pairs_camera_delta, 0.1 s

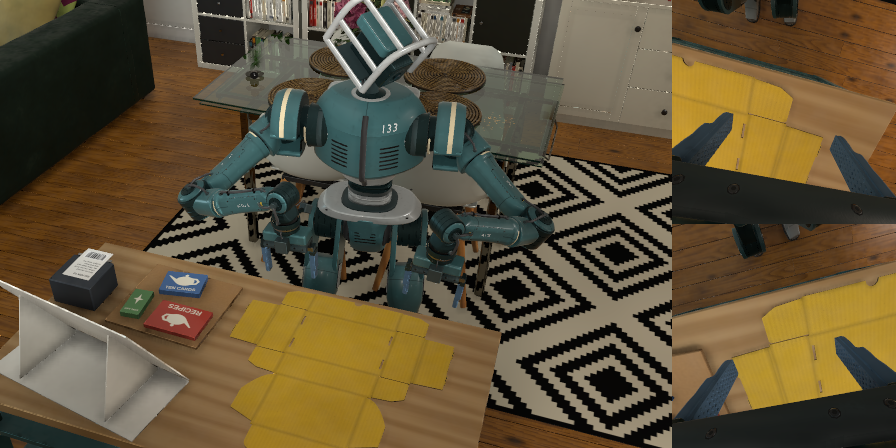R -111 111 1818, 6 83 56, 95 13 -30, 110. L 225 168 1736, -9 79 61, 95 25 -18, 110. Base. Camera 1252, 1 -82 -58

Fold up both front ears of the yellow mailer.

R: position x=+0 y=+0 z=+0 | L: position x=-18 y=+0 z=+0 rotation rx=-1.1 ry=+1.0 rz=+0.4 | base forward=+0 left=+0 turn_left=+0.0
